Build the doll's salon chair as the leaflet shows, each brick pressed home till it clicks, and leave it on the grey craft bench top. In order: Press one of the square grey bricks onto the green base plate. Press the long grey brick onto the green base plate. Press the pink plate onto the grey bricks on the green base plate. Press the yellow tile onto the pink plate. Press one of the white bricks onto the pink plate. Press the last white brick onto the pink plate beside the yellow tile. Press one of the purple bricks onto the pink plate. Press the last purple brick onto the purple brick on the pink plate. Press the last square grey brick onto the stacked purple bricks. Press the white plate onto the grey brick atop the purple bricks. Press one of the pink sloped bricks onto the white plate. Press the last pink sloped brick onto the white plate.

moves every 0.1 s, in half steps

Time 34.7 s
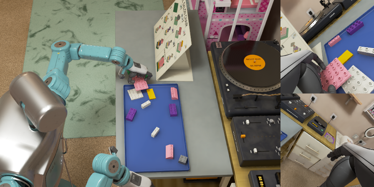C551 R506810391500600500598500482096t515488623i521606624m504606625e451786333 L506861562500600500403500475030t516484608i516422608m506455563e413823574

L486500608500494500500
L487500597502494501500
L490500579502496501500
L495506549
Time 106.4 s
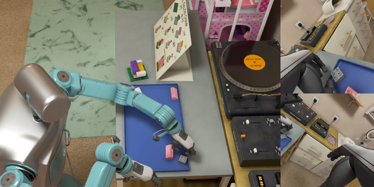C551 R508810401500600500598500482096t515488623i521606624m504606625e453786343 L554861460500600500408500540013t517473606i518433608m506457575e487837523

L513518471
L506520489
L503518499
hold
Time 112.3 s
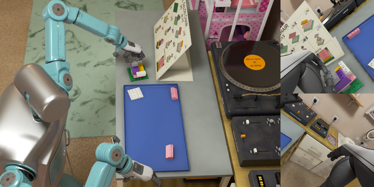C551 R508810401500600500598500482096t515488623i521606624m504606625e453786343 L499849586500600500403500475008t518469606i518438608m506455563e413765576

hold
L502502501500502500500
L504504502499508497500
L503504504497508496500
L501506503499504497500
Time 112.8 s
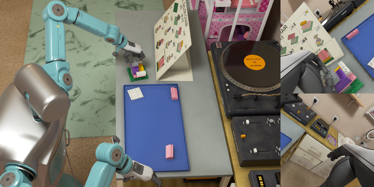C551 R508810401500600500598500482096t515488623i521606624m504606625e453786343 L500849586502600499403501478008t518469606i518438608m506455563e412766577

hold
hold
hold
L497500501
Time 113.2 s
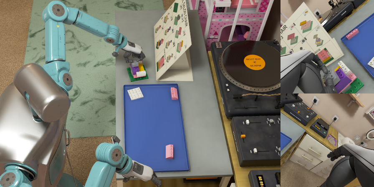C551 R508810401500600500598500482096t515488623i521606624m504606625e453786343 L500850586502600499402502479008t518469606i518438608m506455563e412767577

L498500499
L502500496t500496498i501506497
Lt500498499i501504498
L500502500m500500502
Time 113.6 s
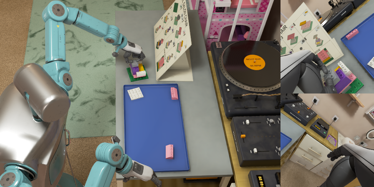C551 R508810401500600500598500482096t515488623i521606624m504606625e453786343 L500850586502600499402502479008t518469607i518438608m506455563e413766577

hold
Lm500500503
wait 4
L500502500
hold
hold
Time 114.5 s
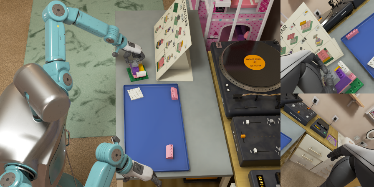C551 R508810401500600500598500482096t515488623i521606624m504606625e453786343 L500850586502600499402502479008t518469607i518438608m506455566e413766577

L499510502499500502500
L499518502
L500520500498500504500t499497499i500505498m500500499
L500520500499500506500i501506498m500500498
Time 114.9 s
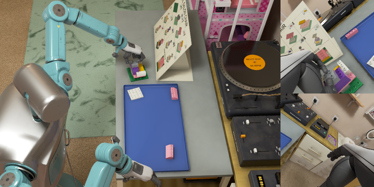C551 R508810401500600500598500482096t515488623i521606624m504606625e453786343 L500851586502600499402501478008t518469606i518437607m506455566e413767577

Lt500496498
Lt500495498m500500498
L499508502500500500500i501507498
L497500501500500496500
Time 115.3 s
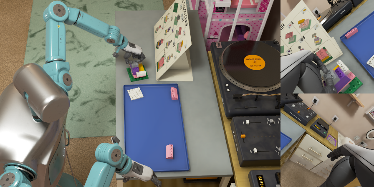C551 R508810401500600500598500482096t515488623i521606624m504606625e453786343 L500851586501600499402500478008t518469606i518437607m506455564e414767577

Lm500500499
hold
L500500500
hold
Lt500496498i501505498
Lt500499499i500502499
Lt500501500i500499500
Lt500502500i500498500
Lt500503500i500497500
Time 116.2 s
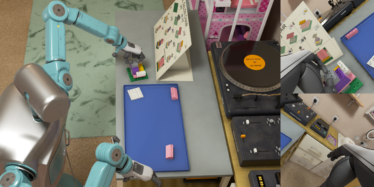C551 R508810401500600500598500482096t515488623i521606624m504606625e453786343 L499851586502600499402502478009t518470606i518437608m506455563e413767577

Lt500503500i500497500
Lt499506500i499494500m500500502
Lt498510501i498489500m500501506
Lt498511503i498485503
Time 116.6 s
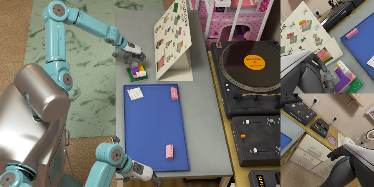C551 R508810401500600500598500482096t515488623i521606624m504606625e453786343 L499851586502600499402502478016t518475606i517433608m506455564e413767577

Lt498510503m500500506
Lm500500506
hold
hold
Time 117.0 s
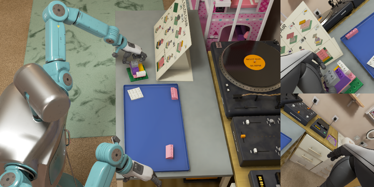C551 R508810401500600500598500482096t515488623i521606624m504606625e453786343 L500851586502600499402502478033t515486609i516419611m506456573e413767577

Lt500501500
L500498500m500500501
L500488500
L501474498
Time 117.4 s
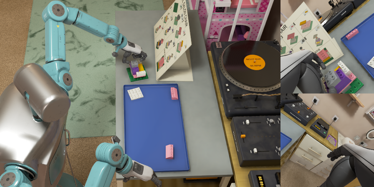C551 R508810401500600500598500482096t515488623i521606624m504606625e453786343 L500850586502600499402502478034t515487609i516419611m506456574e412767577

L501466489
L501464473500498500500
L501478446501494503500
L502492422501492503500
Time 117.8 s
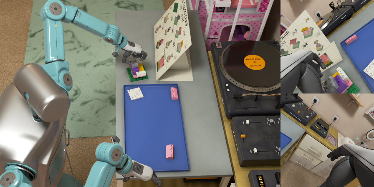C551 R508810401500600500598500482096t515488623i521606624m504606625e453786343 L500844578501600500403501476034t515487609i516419611m506456574e412762574

L504500407499490502500
L504502403499490502500
L505504405499490502500
L504510414500490500500
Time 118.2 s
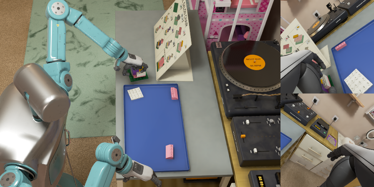C551 R508810401500600500598500482096t515488623i521606624m504606625e453786343 L500844560500600500405500470034t515487609i516419611m506456574e416760573

L504530437500492500500
L502552462
L499574484499498502500
L500584496
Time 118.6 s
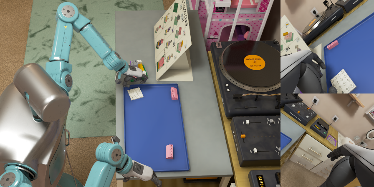C551 R508810401500600500598500482096t515488623i521606624m504606625e453786343 L501856551499600500406500466034t515487609i516419611m506456574e425770579

L500568500
L500544500
L500520500
hold
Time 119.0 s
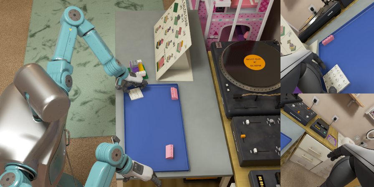C551 R508810401500600500598500482096t515488623i521606624m504606625e453786343 L501865551499600500406500466034t515487609i516419611m506456574e429778582

L500500500
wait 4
L500498500
hold
hold
hold
L502510501
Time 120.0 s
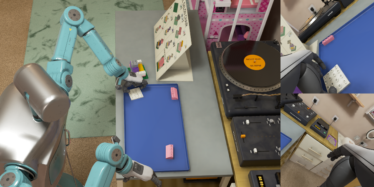C551 R508810401500600500598500482096t515488623i521606624m504606625e453786343 L501864551500600500406500466034t515487609i516419611m506456574e429778582

L502520501
L500524500
L500522500
L500518500
